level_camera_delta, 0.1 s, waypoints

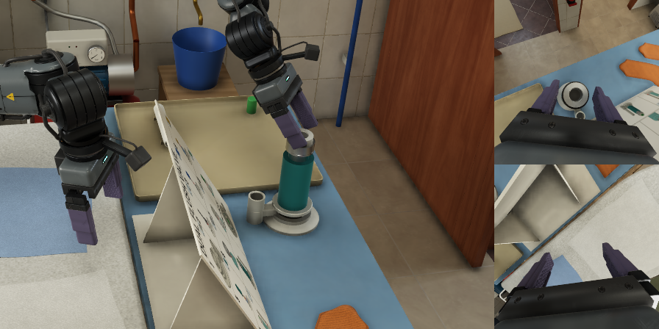R -158 789 969, 13 99 7, -24 10 -97, 94. L 171 823 1286, 55 81 -20, -34 0 -94, 64. Base. Camera 1030, 5 58 82, 100 -8 0

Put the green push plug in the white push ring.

R500500500 L500490500 B500500500
